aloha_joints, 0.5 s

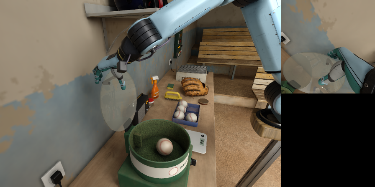R joints -2 25 37 97 101 -48 -113, 826 175 458, 26 -32 -91, 96 16 21, 90, tips 15 -6 124, 21 99 126, 4 99 125, -12 100 122, -28 99 105. Torso joints 788. Camera 499 613 661, 37 -82 -43, -92 -40 -4
[-0.035, 0.435, 0.646, 1.688, 1.756, -0.831, -1.965, 0.94, 0.015, -0.006, 0.124, 0.021, 0.099, 0.126, 0.004, 0.099, 0.125, -0.012, 0.100, 0.122, -0.028, 0.099, 0.105, 0.788]

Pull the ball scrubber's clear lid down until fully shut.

[-0.031, 0.460, 0.634, 1.685, 1.764, -0.844, -1.952, 0.94, 0.015, -0.006, 0.124, 0.021, 0.099, 0.126, 0.004, 0.099, 0.125, -0.012, 0.100, 0.121, -0.028, 0.099, 0.105, 0.788]
